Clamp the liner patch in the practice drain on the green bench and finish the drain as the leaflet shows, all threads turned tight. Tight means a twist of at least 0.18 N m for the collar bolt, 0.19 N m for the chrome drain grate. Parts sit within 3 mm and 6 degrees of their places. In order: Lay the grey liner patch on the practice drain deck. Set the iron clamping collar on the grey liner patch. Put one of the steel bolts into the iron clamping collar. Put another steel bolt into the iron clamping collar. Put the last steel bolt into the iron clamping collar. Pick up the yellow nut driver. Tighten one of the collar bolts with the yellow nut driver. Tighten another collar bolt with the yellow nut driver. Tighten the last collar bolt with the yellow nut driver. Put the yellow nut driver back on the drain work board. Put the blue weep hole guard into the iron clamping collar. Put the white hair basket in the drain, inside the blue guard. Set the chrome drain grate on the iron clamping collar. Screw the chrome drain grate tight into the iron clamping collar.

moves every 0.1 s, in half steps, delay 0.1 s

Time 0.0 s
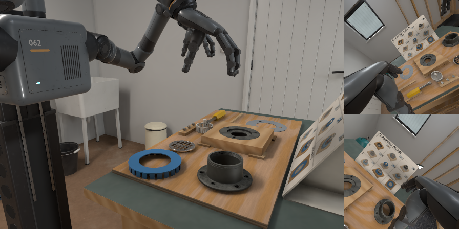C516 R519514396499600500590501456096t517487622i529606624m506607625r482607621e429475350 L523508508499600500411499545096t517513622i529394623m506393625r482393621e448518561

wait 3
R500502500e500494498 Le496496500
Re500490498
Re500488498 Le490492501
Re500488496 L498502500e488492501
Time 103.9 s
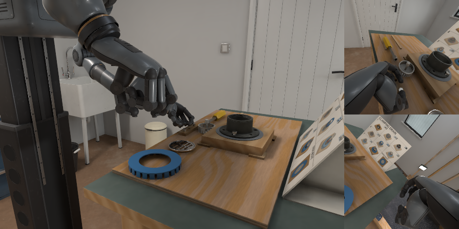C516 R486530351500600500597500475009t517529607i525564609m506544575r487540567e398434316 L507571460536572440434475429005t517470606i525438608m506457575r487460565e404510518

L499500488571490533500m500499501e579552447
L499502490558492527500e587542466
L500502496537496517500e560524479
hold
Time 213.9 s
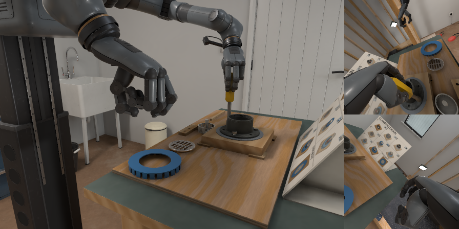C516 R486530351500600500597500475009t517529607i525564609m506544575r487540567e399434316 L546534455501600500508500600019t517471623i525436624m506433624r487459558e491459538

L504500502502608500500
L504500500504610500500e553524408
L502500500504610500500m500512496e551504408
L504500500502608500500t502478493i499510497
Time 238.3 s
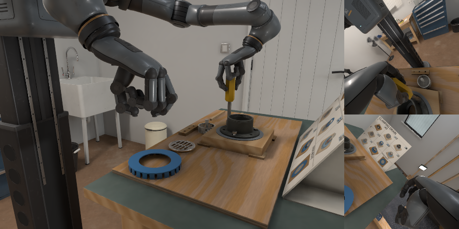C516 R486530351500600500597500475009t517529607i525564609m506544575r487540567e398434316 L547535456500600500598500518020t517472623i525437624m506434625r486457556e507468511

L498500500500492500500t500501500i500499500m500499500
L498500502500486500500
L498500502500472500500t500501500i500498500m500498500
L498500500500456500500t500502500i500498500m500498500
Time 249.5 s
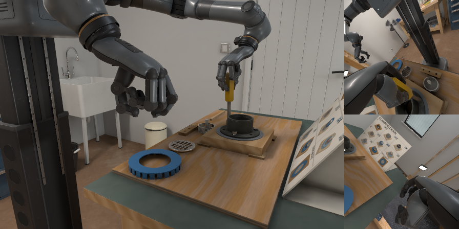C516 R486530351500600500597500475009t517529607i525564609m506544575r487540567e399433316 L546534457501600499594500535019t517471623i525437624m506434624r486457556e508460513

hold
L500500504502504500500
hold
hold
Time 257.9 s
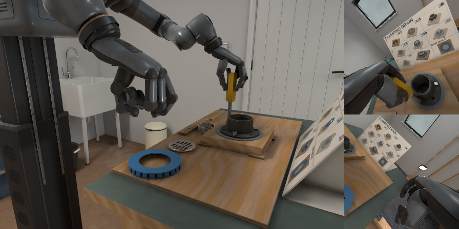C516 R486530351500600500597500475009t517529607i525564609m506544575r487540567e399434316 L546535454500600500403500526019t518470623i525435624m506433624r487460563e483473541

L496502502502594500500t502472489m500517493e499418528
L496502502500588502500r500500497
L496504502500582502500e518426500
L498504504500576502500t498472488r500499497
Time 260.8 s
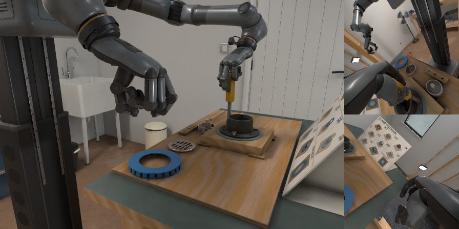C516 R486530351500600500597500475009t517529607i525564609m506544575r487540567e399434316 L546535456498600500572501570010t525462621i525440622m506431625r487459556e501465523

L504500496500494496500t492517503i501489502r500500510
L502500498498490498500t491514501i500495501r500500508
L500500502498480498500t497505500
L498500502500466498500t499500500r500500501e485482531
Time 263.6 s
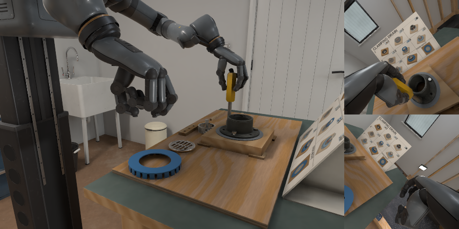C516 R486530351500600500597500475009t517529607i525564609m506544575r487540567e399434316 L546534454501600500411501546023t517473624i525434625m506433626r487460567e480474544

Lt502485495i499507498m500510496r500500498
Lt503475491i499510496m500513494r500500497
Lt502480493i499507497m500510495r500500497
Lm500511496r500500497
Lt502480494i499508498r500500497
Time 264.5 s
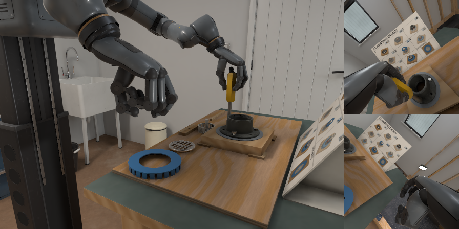C516 R486530351500600500597500475009t517529607i525564609m506544575r487540567e398434316 L546534454501600500411501546020t517471623i525436624m506434625r487460560e480474544

L497454490504506500500
L491428471510518499500t502479493r500499499
L485422444518532496500t502476492i499510497m500514494
L478452410530550497500t502473490i499512496m500516493r500499499
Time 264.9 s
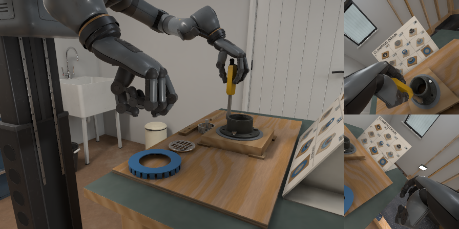C516 R486530351500600500597500475009t517529607i525564609m506544575r487540567e399434316 L545523450502600505416499554020t517471623i525436624m506434625r487459558e486469541

L474488385538562498500t503470489i499513496m500517493r500499499
L473508377540568498500r500499499
L472518385538564500500r500499499
L476534411530550499500t503472489i499512496r500499499
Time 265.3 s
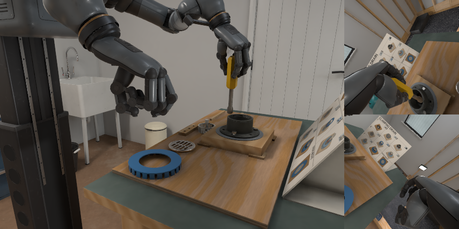C516 R486530351500600500597500475009t517529607i525564609m506544575r487540567e399434316 L541521431509596526442484580019t516471623i525437624m506433625r487458557e498473524

L483548440522534500500t503473490m500517493
L491552467512520501500t503474490i499511496m500516493
L495542484506512501500t503475491
L499522494
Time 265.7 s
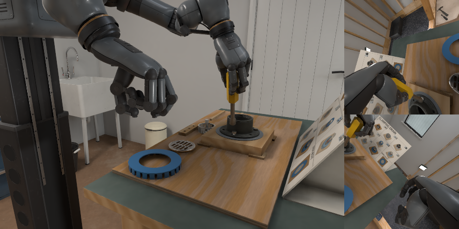C516 R486530350500600500597500475009t517529607i525564609m506544575r487540567e398434316 L538530416518590539466468589019t516471623i525436624m506433625r486457556e505477506

hold
hold
hold
hold
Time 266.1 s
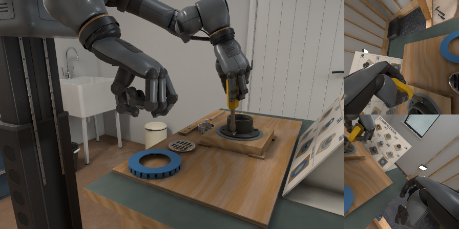C516 R486530351500600500597500475009t517529607i525564609m506544575r487540567e399434316 L538533415518590540468467589019t516471623i525436624m506433625r486457556e505478505

hold
L500500502
hold
hold
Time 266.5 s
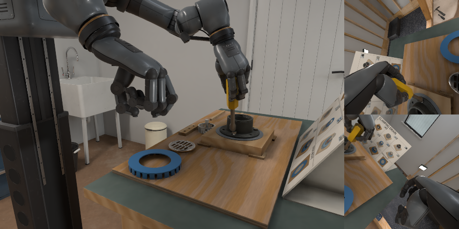C516 R486530351500600500597500475009t517529607i525564609m506544575r487540567e399434316 L538533416518590539468468589019t516471623i525436624m506433625r486457556e505478506

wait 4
L498498500
hold
hold
L500506504502504498500
L499516506502506498500
L499518506502506498500
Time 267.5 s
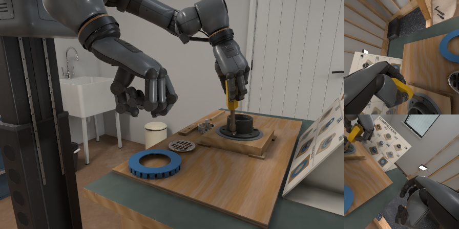C516 R486530351500600500597500475009t517529607i525564609m506544575r487540567e398434316 L538535416520589540470467590019t516471623i525436624m506433625r486457556e504478506

L500512504502506498500
L501502506502504498500
L503498508504500498500
L510498505504500498500
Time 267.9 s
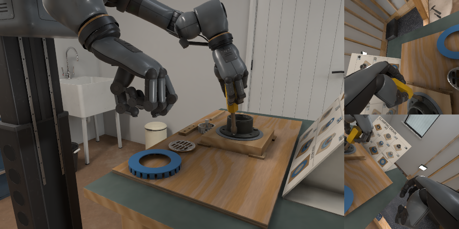C516 R486530351500600500597500475009t517529607i525564609m506544575r487540567e398434316 L538536417522589541472466590019t516471623i525437624m506434625r486457556e504478506

L512500501506504499500
L495500506504504500500
L483500512502504502500
L493498515497504506500t502473490m500516493
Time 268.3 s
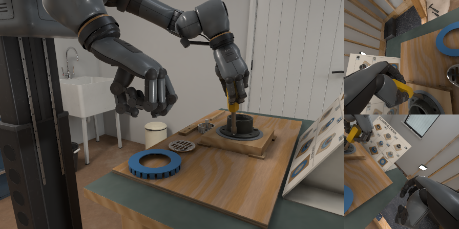C516 R486530350500600500597500475009t517529607i525564609m506544575r487540567e398434316 L538536418523588542474464590019t517471623i525437624m506434625r486457556e505478506

L512494517491504507500
L524490524483496506500
L525490532475488506500
L517492538473482506500
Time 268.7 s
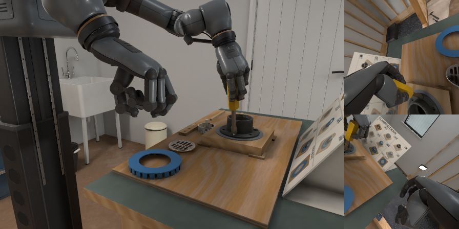C516 R486530351500600500597500475009t517529607i525564609m506544575r487540567e398434316 L541534422518593531474474593019t517471623i525437624m506434624r486457556e502477515

L508494541475482506500
L509498537483508510500
L514500527489536515500
L514502519489520513500e496474522
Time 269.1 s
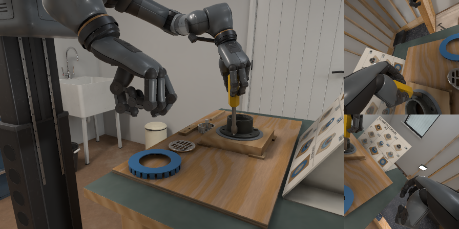C516 R486530351500600500597500475009t517529607i525564609m506544575r487540567e399434316 L542533428513597519476485596019t517472623i525437624m506434624r486457556e498475524

L511502515485494507500
L505504512485488507500
L503504510485494507500
L503502508487498507500
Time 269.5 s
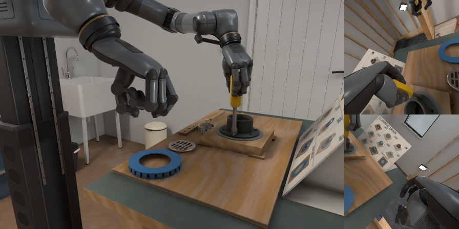C516 R486530351500600500597500475009t517529607i525564609m506544575r487540567e399434316 L544534431507600506477496597019t517471623i525437624m506434624r486457556e495472529

L502500504488500505500
L500500500492500503500
hold
hold
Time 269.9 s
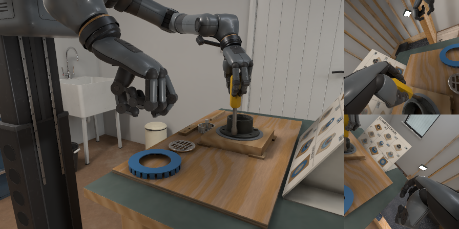C516 R486530351500600500597500475009t517529607i525564609m506544575r487540567e399434316 L544534432504600500477501597019t516471623i525437624m506434625r486457556e494472531

hold
Lt503474490i499510497
L500498500500502500500
L500498500500516500500
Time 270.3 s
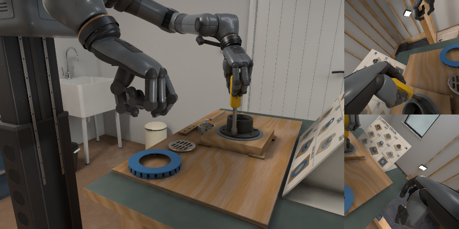C516 R486530351500600500597500475009t517529607i525564609m506544575r487540567e399434316 L544534432504600500477501597019t516471623i525437624m506434625r486457556e494472531

L500500502500534500500
L500500504502560500500
L500500504502582500500
L502498502500596500500
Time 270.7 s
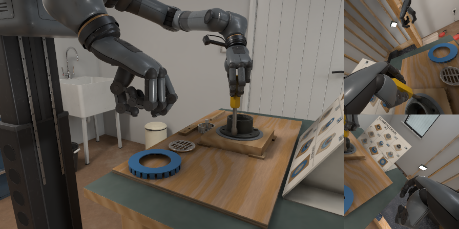C516 R486530351500600500597500475009t517529607i525564609m506544575r487540567e399434316 L544534432504600500517500598019t516471623i525437624m506434625r486457556e498471525

L502500502500602502500
L504500502500606502500
L504500502502608500500
L504500502502606500500
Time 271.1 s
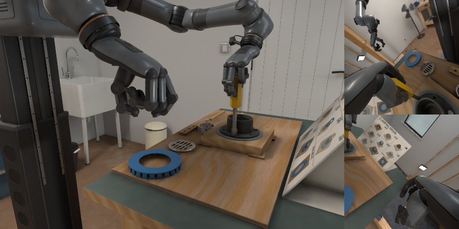C516 R486530351500600500597500475009t517529607i525564609m506544575r487540567e399434316 L545535433502600496581501558019t516471623i525437624m506434625r486457556e506473507

L504500502502604500500
L502498502504576500500
L500498500504534500500
hold
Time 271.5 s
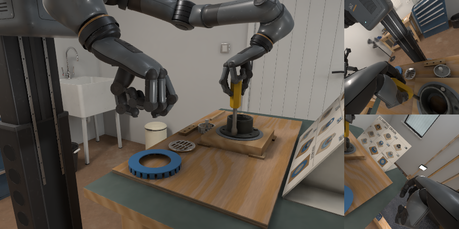C516 R486530350500600500597500475009t517529607i525564609m506544575r487540567e399434316 L546535432499600496600501509019t516471623i525436624m506434625r486457556e509471492

hold
hold
L498500502500498500500t502477492i499509497m500515494
L498500500500496500500t501489497i500504499m500507498
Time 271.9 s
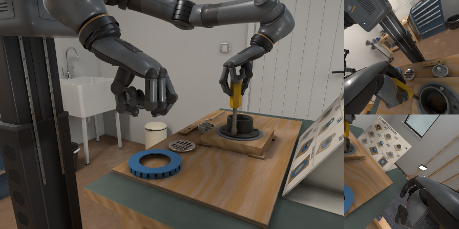C516 R486530351500600500597500475009t517529607i525564609m506544575r487540567e399434316 L546535433500600496600501510019t516471623i525436624m506434625r486457556e509471492

L498500500500492500500t500501500i500499500m500500501
L498500500500486500500m500499500
L500500502500472500500t500501500i500498500m500498499e500496524
L500500502502456500500t500501500i500498500m500498499
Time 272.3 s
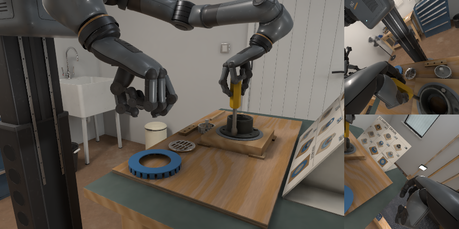C516 R486530351500600500597500475009t517529607i525564609m506544575r487540567e399434316 L545535433500600497598500521024t516474623i525435624m506431625r486457556e509471495

L496500500502430500500t500503500i500496500m500496500
L494500497500408500500t501506500i500495500m500496500r500502505
L496500498500398502500t501504500i500495500m500498500r500501505
L496498498500394502500i500497500r500501505e465496593
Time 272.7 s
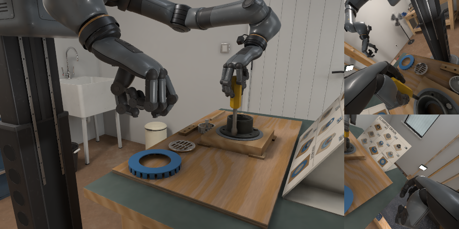C516 R486530351500600500597500475009t517529607i525564609m506544575r487540567e399434316 L545535432501600499568500574033t517478623i526430624m506427625r487459560e505473511

L496500498500394502500r500501506
L498502496500396502500r500501505
L500502496498398500500r500501504
L499500494498402500500r500500502e458524546
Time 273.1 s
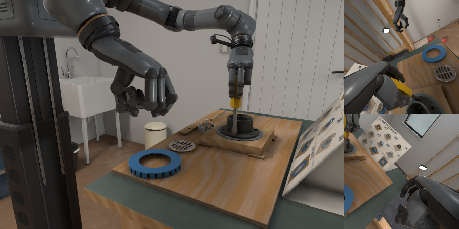C516 R486530351500600500597500475009t517529607i525564609m506544575r487540567e399434316 L545535432500600501498499600034t517479623i526428624m506428625r487460566e498470527

L499498494496404500500e451562528
L502498496496404498500
L504498498498400498500
L504498498498396498500t500499500
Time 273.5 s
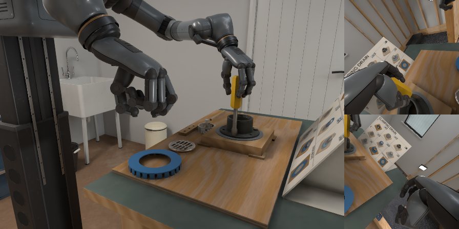C516 R486530351500600500597500475009t517529607i525564609m506544575r487540567e399434316 L545535431499600500434499575034t517479623i526428624m506428625r487460566e489483529

L504500496498394498500
L504498496500394498500
L504498498500394498500
L504498498500396500500e509544404
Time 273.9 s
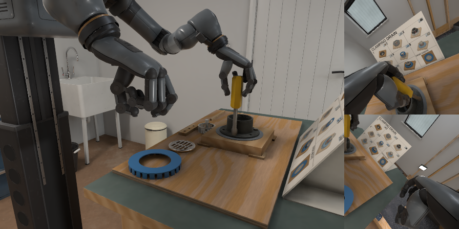C516 R486530351500600500597500475009t517529607i525564609m506544575r487540567e399434316 L545535431500600499400500507033t517478623i526428624m506428625r487460567e487498516

L500500498502422500500
L500498500502462498500
L500500502
hold
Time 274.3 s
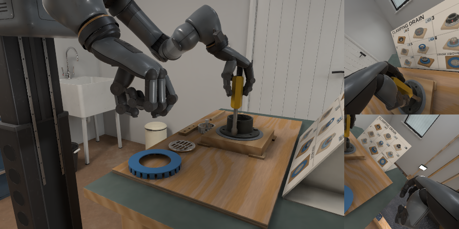C516 R486530350500600500597500475009t517529607i525564609m506544575r487540567e399434316 L546535430500600499404500472033t517478623i526428624m506428625r487460567e488501506

L500500502502500500500
hold
Li500499500m500501499
L498500498500502500500t500496500i500505500m500506499
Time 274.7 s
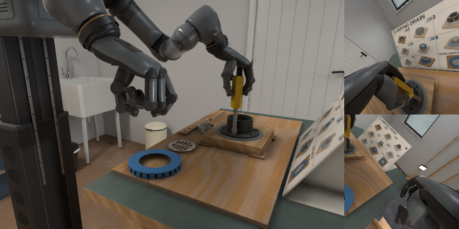C516 R486530351500600500597500475009t517529607i525564609m506544575r487540567e399434316 L546535431500600500404500472033t517478623i526428624m506428625r487460567e488501506

L498500500500504500500i499510500m500505500
L500500502500510500500t500496500m500504500
L500500502500520500500t500496500i500504500m500504500
L500500502500546500500t500501500i500498500m500505500e501476550
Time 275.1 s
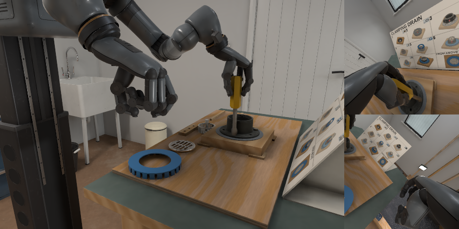C516 R486530351500600500597500475009t517529607i525564609m506544575r487540567e399434316 L546535431500600500402500480023t517475624i525436625m506433624r487460567e488500508

L498500502500580500500t500499500i500501500m500501500
L496502502502604500500t501486496i499507498m500505497r500500499
L496502502502610500500t502473491i499514496m500510495r500500497
L496500504500610500500t503468487i499516494m500514493e512424567
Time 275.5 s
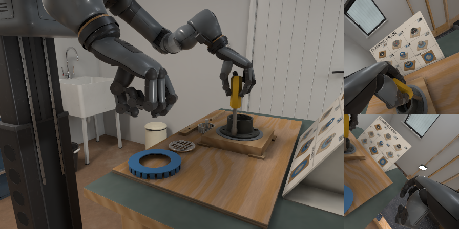C516 R486530351500600500597500475009t517529607i525564609m506544575r487540567e399434316 L545535431500600501411499546020t517473623i525437624m506434624r487460565e488490524

L496500502500610500500t503470488r500500497
L498500502500606502500i499516494m500515494r500500497
L500502504500598502500t503471489r500500497
L500502504500594502500t502473490i499515495m500514495r500500497
